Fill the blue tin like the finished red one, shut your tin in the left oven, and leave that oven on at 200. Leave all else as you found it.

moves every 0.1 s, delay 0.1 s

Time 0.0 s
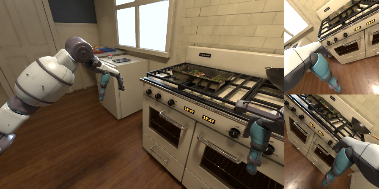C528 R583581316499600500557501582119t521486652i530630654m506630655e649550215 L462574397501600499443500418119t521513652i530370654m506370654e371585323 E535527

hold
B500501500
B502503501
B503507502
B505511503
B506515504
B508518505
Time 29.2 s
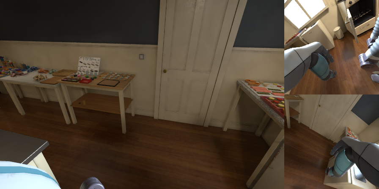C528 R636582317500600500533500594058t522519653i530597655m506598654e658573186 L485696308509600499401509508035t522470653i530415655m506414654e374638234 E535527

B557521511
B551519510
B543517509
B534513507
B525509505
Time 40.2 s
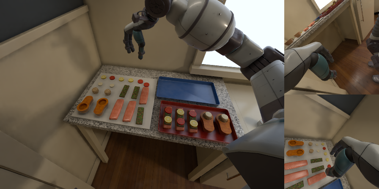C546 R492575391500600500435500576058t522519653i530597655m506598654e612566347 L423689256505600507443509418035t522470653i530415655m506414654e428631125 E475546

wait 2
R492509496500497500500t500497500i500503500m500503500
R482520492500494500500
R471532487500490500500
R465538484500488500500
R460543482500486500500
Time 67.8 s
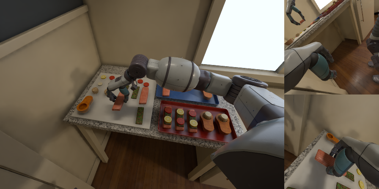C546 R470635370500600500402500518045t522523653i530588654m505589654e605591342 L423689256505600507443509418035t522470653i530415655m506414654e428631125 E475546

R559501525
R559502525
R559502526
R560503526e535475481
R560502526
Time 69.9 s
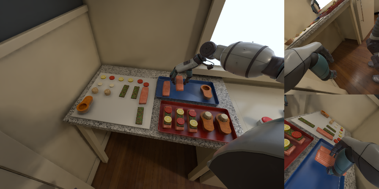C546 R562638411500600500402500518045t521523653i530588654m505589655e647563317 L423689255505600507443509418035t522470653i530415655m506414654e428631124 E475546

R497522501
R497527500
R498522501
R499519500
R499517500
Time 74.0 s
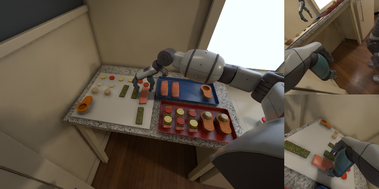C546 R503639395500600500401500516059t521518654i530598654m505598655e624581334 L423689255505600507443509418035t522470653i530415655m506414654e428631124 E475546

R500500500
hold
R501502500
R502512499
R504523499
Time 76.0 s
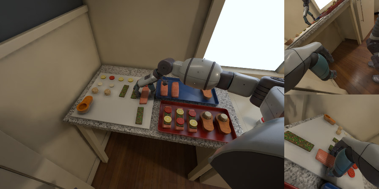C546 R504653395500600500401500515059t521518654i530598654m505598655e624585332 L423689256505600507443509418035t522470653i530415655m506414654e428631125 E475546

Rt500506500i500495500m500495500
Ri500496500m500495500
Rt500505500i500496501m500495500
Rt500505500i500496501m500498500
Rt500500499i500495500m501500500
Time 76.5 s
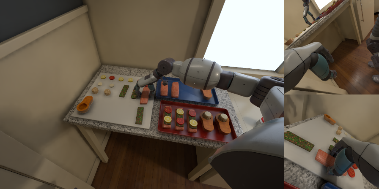C546 R505653395500600500401500515048t521523654i530592654m505591655e624585332 L423689256505600507443509418035t522470653i530415655m506414654e428631125 E475546

Rt500504499i500498499m500498499
Rt500507499i500497499m500497499
hold
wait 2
R500495501
R500488501
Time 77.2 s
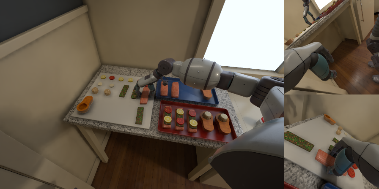C546 R504653395500600500401500515045t521524653i530590655m506590654e624585332 L423689256505600507443509418035t522470653i530415655m506414654e428631125 E475546

R500476501
R502468500
R510463501
R523465503
R539476507500501500500
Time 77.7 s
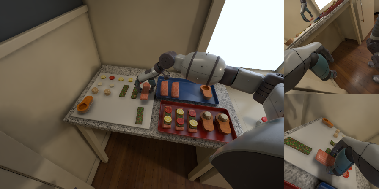C547 R506641395500600500401500515044t521525653i530590655m506590655e626581332 L423689256505600507443509418035t522470653i530415655m506414654e428631125 E475546

R553491509
R562501511499501500500
R565503511e530475477
R565503511
R565504511500501499500
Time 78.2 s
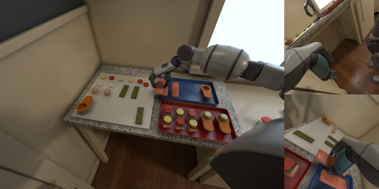C547 R531636400499600500401499516044t521525653i530590655m506590655e640570323 L423689256505600507443509418035t522470653i530415655m506414654e428631125 E475546

R565503511
R564503511
R561503510500501500500
R556503510
R545502508
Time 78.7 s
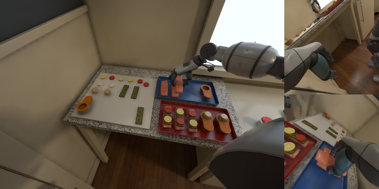C546 R563637405499600500401499517044t521525653i530590655m506590655e650559313 L423689256505600507443509418035t522470653i530415655m506414654e428631125 E475546

R532502505
R516501503
R506500501
hold
hold
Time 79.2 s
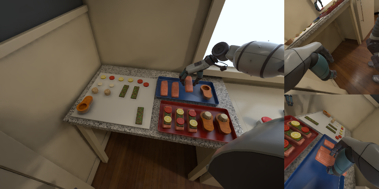C546 R577638408499600500402499518044t521525653i530590655m506590655e653556310 L423689256505600507443509418035t522470653i530415655m506414654e428631125 E475546

R500513500
R499526500
R499534500
R498529501
R499523501500501499500
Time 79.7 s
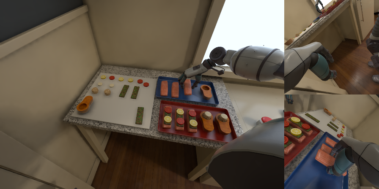C546 R577646408499600500402499518044t521525653i530590655m506590655e651559312 L423689256505600507443509418035t522470653i530415655m506414654e428631125 E475546

R498517500e496506505
R496509500
R494504501t500503500
R493502501t500501500i500499500m500499500
R493502502t500500499i500501500m500501500
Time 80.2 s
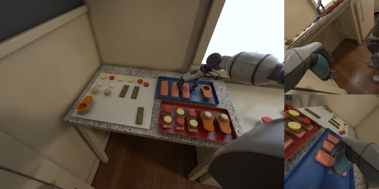C546 R576654408500600500402500519044t521525653i530590655m506589654e650562313 L423689255505600507443509418035t522470653i530415655m506414654e428631124 E475546

R495502501t500500499m500502500
Ri500502500
Rt500499500i500502500m500503500
Rt500498501i500502500m500504501
Rm500505501
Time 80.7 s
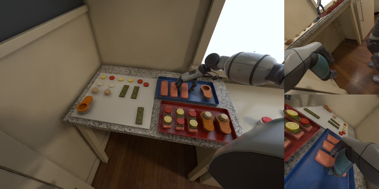C546 R574654409500600500402500519047t521523653i530592655m506590654e649563314 L423689255505600507443509418035t522470653i530415655m506414654e428631125 E475546

Ri500501500m500505501
Rt500499500i500502500m500506500
Rt500499500i500502500m500505500
Rm500504500
hold
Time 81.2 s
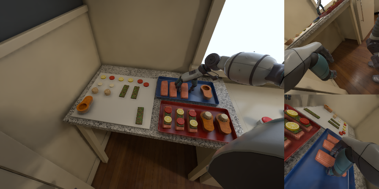C546 R574654409500600500402500519054t521521654i530594655m505596654e649564314 L423689255505600507443509418035t522470653i530415655m506414654e428631124 E475546

R499498500
R500489500
R500477500
R500465500m500498500
R500460500
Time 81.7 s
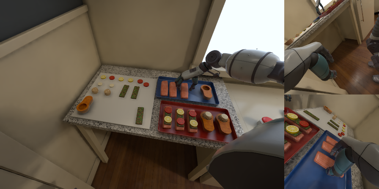C547 R574648408500600500402500518055t521521654i530595655m505597654e650562313 L423689255505600507443509418035t522470653i530415655m506414654e428631124 E475546

R500462500
R500471500
R500485500
R500496500
hold
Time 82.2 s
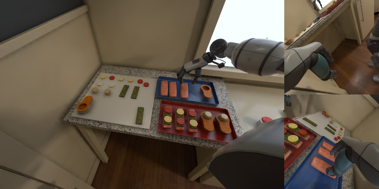C546 R574634409501600500402501518054t521520654i530595655m506595654e652556311 L423689255505600507443509418035t522470653i530415655m506414654e428631125 E475546

hold
hold
Rt500499500i499503501m500497499
Rt500490501i497513502m501482491
Rt500478501i494520501m501469472
Rt501475499i493527497m502466451
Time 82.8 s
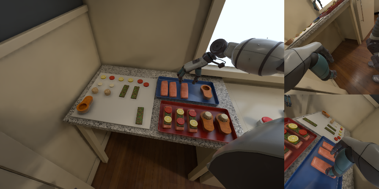C546 R574634409500600500402500518058t521514655i528604657m506583648e652556311 L423689255505600507443509418035t522470653i530415655m506414654e428631124 E475546

Rt501476497i495520497m503479451
Ri497513497m501492474
Rm500497491
Rm500500496
Rt500505501i500499500
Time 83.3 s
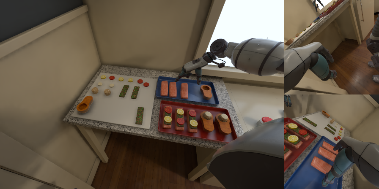C546 R574634409500600500402500518085t522486652i521630653m508554596e652556311 L423689255505600507443509418035t522470653i530415655m506414654e428631124 E475546

R491501495t500509501i500496501
R480502486500499501500t500511501i500493502
R465505476t500511500i500491501
R454506469500498500500t500511500i500490501
R446507464t500511500i500490500
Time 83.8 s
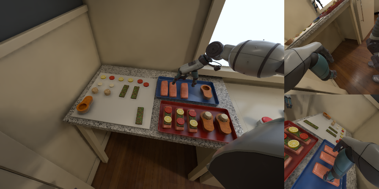C547 R564636402500600500402500518066t522500653i522620655m508555593e652556311 L423689255505600507443509418035t522470653i530415655m506414654e428631124 E475546

R443507462500498500500t500510500i500490500
R443508461500498501500t500509496i500490500e494509507
R442508461500498501500t501510488i500490495e491512510
R443507462500498501500t502511483i501490490
R442506462t501506487i502490485
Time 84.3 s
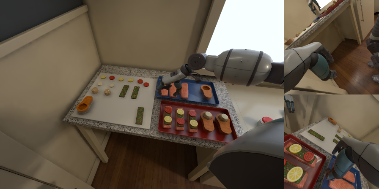C546 R536639383500600500401500514040t523518645i522602652m508555593e650560314 L423689255505600507443509418035t522470653i530415655m506414654e428631124 E475546

R443508462500498501500t501504492i501496492
R443508461t500502496i501497492
R445507462500498500500t501503497i500500501
R448507464t500499500i500501500e474528518
R456505471500498501500t500499502i500500499
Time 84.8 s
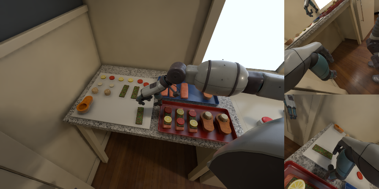C546 R508643363500600500401500511029t524525633i523595640m508555593e640573321 L423689255505600507443509418035t522470653i530415655m506414654e428631124 E475546

R466504478t500500502i501496497m500500498
R481502487t500502501m500499496
R492501494t500499500i500500499m500499500
Rt500499500i500501500m500500502
Rt500501500i500499500m500501500
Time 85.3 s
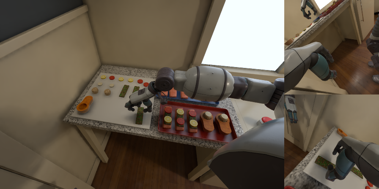C546 R496644355500600500401500510029t524524635i524592637m508554591e632582326 L423689256505600507443509418035t522470653i530415655m506414654e428631124 E475546

Rt500502499m500500496
hold
R500501500m500500496
R502508501500501500500m500500496
R504517502500503500500
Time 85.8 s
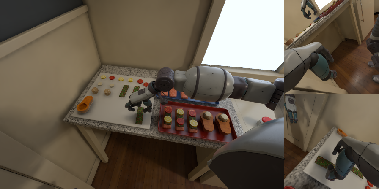C546 R497644355499600500401499510027t524526634i524591637m508554587e632582326 L423689255505600507443509418035t522470653i530415655m506414654e428631124 E475546

R504522503t500498499i500502498m500500507
R502519502
R501515501
R500514500
R500514500
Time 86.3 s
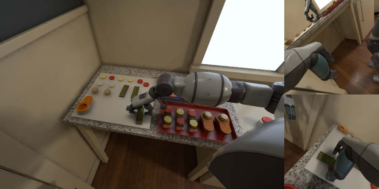C547 R498653356499600500401499513029t524524633i524593635m508554593e632584325 L423689255505600507443509418035t522470653i530415655m506414654e428631124 E475546

R500514499
R500510500
hold
hold
Ri500500501
Rt500504500i500496501
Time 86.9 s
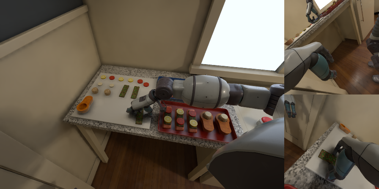C546 R498658356499600500401499513029t524524633i525592634m508554593e632586324 L423689256505600507443509418035t522470653i530415655m506414654e428631125 E475546

R501502500i500495501
Rt500504500
Rt500504500i501496501
Ri501496501
Rt500503500i501496501
